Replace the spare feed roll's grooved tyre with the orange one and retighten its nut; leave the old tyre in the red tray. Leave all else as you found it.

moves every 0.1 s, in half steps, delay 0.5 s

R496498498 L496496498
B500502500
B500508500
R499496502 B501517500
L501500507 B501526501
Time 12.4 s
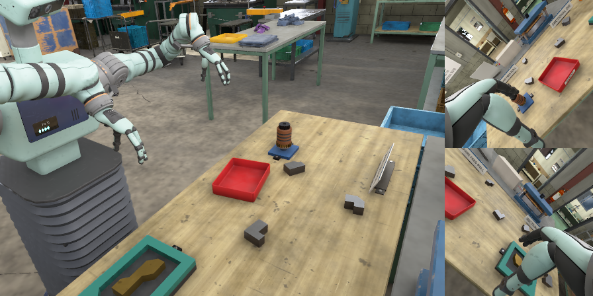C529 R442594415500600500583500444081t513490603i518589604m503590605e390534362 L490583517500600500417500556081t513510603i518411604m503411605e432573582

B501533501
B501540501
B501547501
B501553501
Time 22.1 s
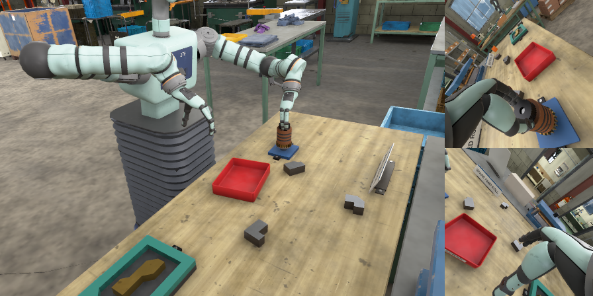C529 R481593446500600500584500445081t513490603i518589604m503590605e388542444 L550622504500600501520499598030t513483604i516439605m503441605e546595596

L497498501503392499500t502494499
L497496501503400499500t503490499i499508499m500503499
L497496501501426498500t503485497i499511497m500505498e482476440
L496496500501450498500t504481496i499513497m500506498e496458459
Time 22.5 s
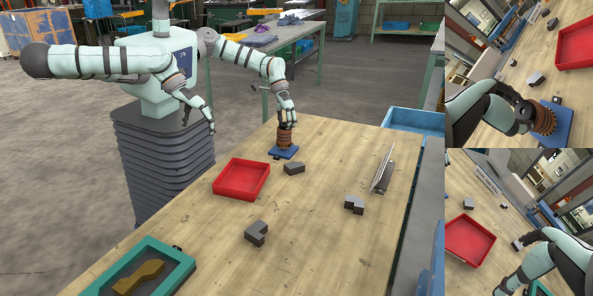C529 R481593446500600500584500445081t513490603i518589604m503590605e388542444 L550622504499600500444499583031t511484605i518440606m503441606e546595596

L497496501502458501500e501442463
L494496499502460501500i500513496e501426463
L490500498504460502500t505482496e496362453
L491500501503454503500e472314438
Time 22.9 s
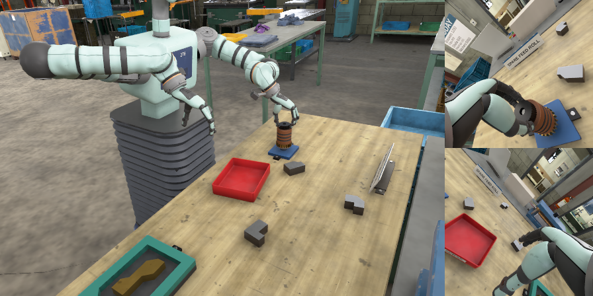C529 R481593446500600500584500445081t513490603i518589604m503590605e388542444 L550622505499600499403499525032t511485605i518440606m504441606e542593581

L499498502501448503500t505483496i499518495m500510497e439338430
L502496501499448502500t504478494i498522494m500512497e423392430
L500496500499450502500i498520495m500510497e423438436
L500496500500452500500t501490498i500508499m501504499e428472441
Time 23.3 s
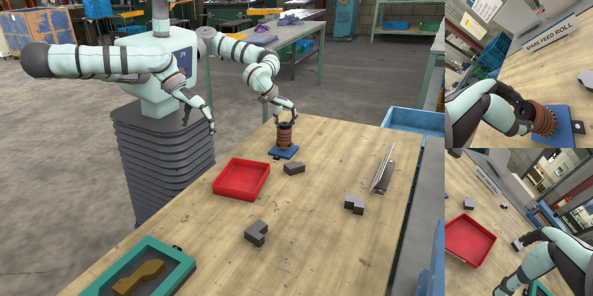C529 R481593446500600500584500445081t513490603i518589604m503590605e388542444 L550622505501600499402501481031t511484604i518440606m503441605e542580573

L500496500500456500500t500499500i501499500m501499500e438492452
L500496500499472502500t500500499i501498500m501497500
Lt501500500i501497500m500497500
Lt501501500i500497500m500497500
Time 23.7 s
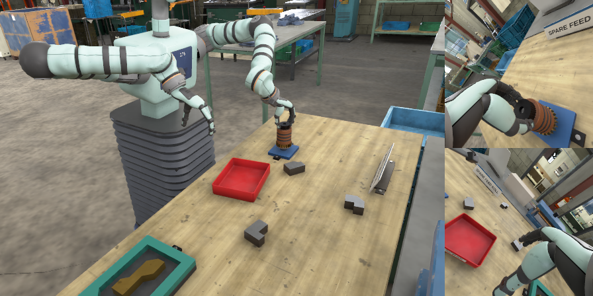C529 R481593446500600500584500445081t513490603i518589604m503590605e388542444 L550622505500600500415500447031t513483604i518439605m503441605e532546559

Lt502504500i500495500m500495500
Lt502506500i500495500m500494500
L497494501i500496500
L497496501500502500500t500502500i499498500
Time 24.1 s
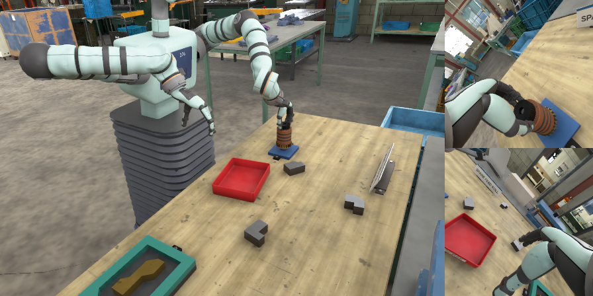C529 R481593446500600500584500445081t513490603i518589604m503590605e388542444 L550622505500600500435500424034t511485604i518438606m503439605e520542551

L498498504500536500500
L500498504500580500500e538468544
L500496504500602500500
R500496504 L498496504498608499500
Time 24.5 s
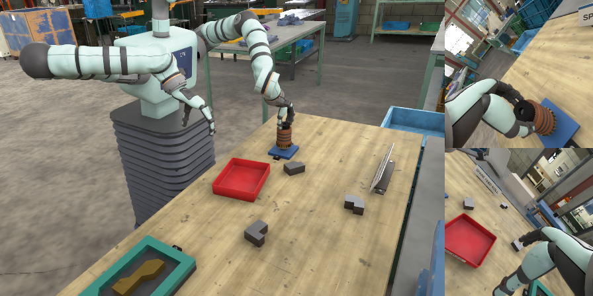C529 R481593446500600500584500445081t513490603i518589604m503590605e388542444 L550622504500600500436500424043t513488604i519433606m503434605e520542550

L498496504497608501500
L499498502499606502500
L499498502500606500500
L501498503498606499500e555524585
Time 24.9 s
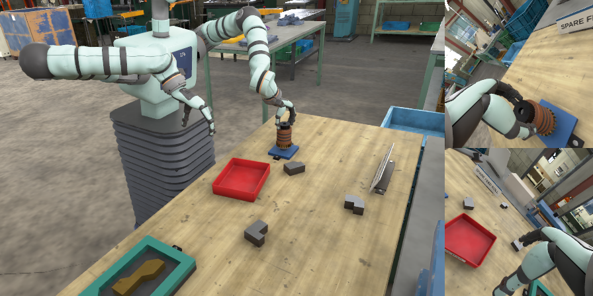C529 R481593446500600500584500445081t513490603i518589604m503590605e388542444 L550622504500600500421500438047t513491604i518431606m503431605e524538555

L503498503497604501500
L500498504499602502500
L502498505500592500500
L503498503500578500500
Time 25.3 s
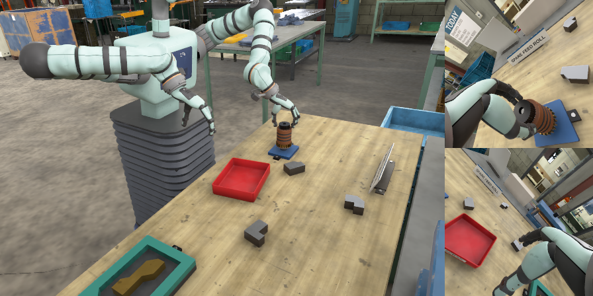C529 R481593446500600500584500445081t513490603i518589604m503590605e388542444 L550622504499600500403499526047t513491604i518431606m503431605e536535572

L503498499499572502500e526566531
L503498499500580500500e535622539
L504498506500596500500
L503500508499606502500
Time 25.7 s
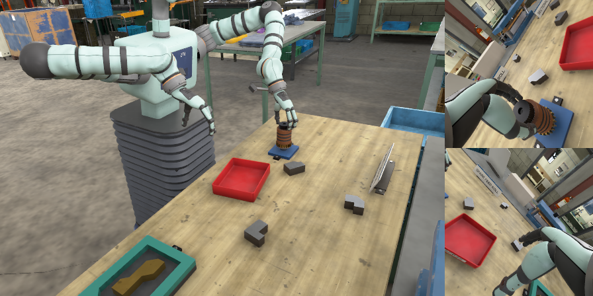C529 R481593446500600500584500445081t513490603i518589604m503590605e388542444 L549622504500600501453499588047t513491604i518431606m503431605e546539588

L498498504498608504500t500498500i500501500m500501500
L496496500497610501500t500494500i500507500m500507500e472564414
L496496498498608499500i500511500m500510500e453558393
L497500501501582498500t500495500i500505500m500505500e452540403
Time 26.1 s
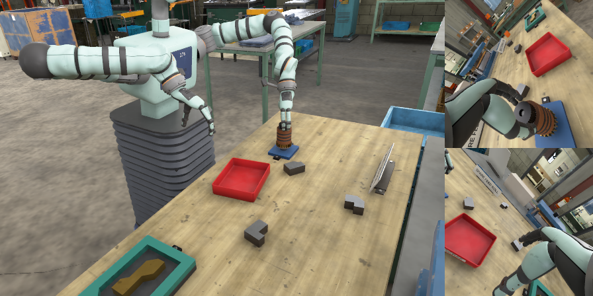C529 R481593446500600500584500445081t513490603i518589604m503590605e388542444 L549622504501600502512498599047t513491604i518431606m503431605e551553595

L496502505503546499500t500496500m500505500
L498500506503488499500t500498500i500504499m500501500e497526503
L500498504501430498500t500493499i500507498m500502499
L502498505501400498500t501488498i500509498m500502499
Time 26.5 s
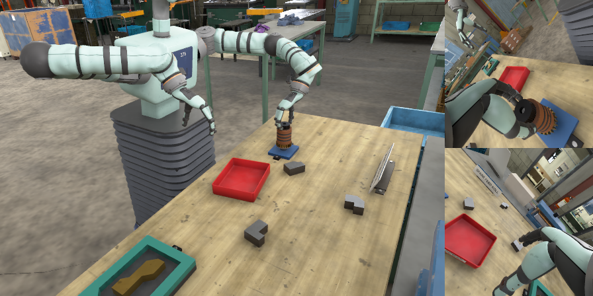C529 R481593446500600500584500445081t513490603i518589604m503590605e388542444 L550622505500600500581500559043t513489604i518433606m503433605e549571585

L500498504501392498500m500503498
L498498504500390500500m500504499
L498498504497390501500
L498498504498392499500e512478544
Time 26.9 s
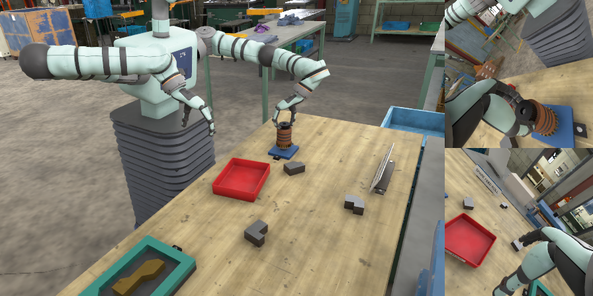C529 R481593446500600500584500445081t513490603i518589604m503590605e388542444 L550622504499600500595501530034t513486604i518438606m503440605e543578575

L497498503498392499500t503490499i499509498
L497498503497392501500
L497498503497392501500
L495498502498392499500
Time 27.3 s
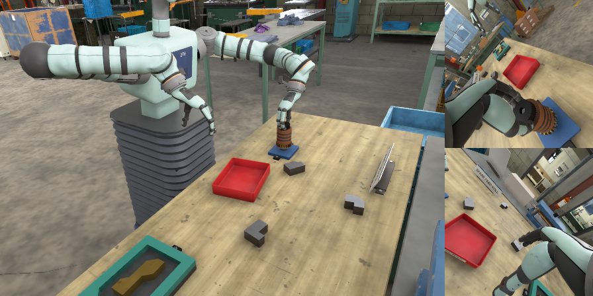C529 R481593446500600500584500445081t513490603i518589604m503590605e388542444 L550622504500600502546498589032t512484604i518439605m503439605e550581595

L495498502499392497500
L496498500499392497500
L496498500500392500500e470460409
L497498501500392500500
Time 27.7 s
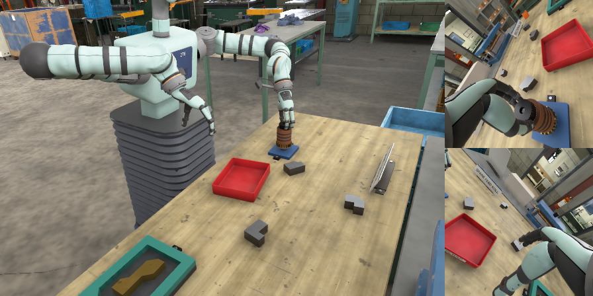C529 R481593446500600500584500445081t513490603i518589604m503590605e388542444 L550622505500600502475498597032t512484604i518438605m503440605e552575600

L496500500501392498500e450442403
L493502501503406497500e430394400
L495500502501424498500e411380403
L499498502499434497500e406414420
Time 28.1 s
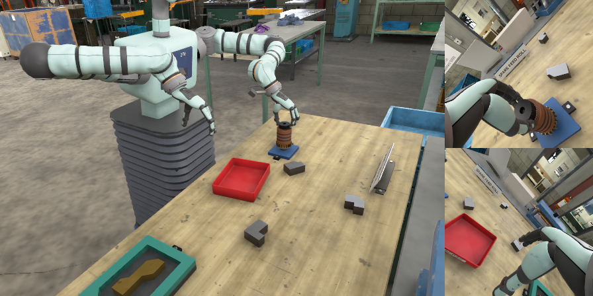C529 R481593446500600500584500445081t513490603i518589604m503590605e388542444 L550622505499600500408499538032t513484604i517438605m503440605e549571586

L501496503499442497500t500495499i500507499m500503499e414456432
L502496501499456497500t500499500i500502500m500501500e439488454
L502496501499472497500t499500500i500499500m500499500e464502473
L501498503498486499500t500501500i500499500m500499500
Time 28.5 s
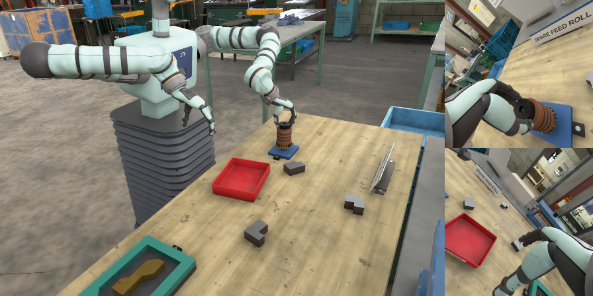C529 R481593446500600500584500445081t513490603i518589604m503590605e388542444 L550622505498600501407499462032t513483604i517437605m503439605e538554565

Lt500502500i500498500m500498500
Lt501503500i500498500m500497500
Lt501506500i500495500m500494500
Lt500505500i500496500
